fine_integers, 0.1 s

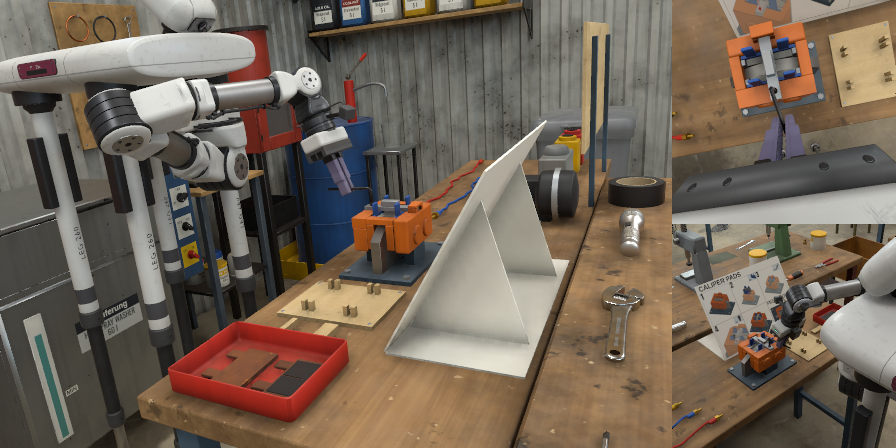R 568 -5 157, 37 -2 -93, 1 -100 2, 6. Base. Camera 1108 -961 400, -49 82 -28, 87 49 -11
56814,-464,15680,30675,277,5813,629,0,0,0

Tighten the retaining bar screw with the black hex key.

56778,1112,15582,30369,-2879,5674,0,4,19,7
